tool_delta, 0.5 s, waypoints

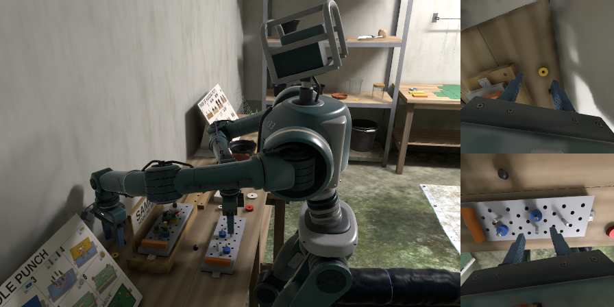R -14 713 1033, 1 100 1, 1 -1 100, 50. L -378 699 947, 0 100 -1, -76 0 65, 57. Base. Camera 781, -1 40 92, 100 2 0

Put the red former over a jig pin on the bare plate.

R445666516500480500500 L500500500
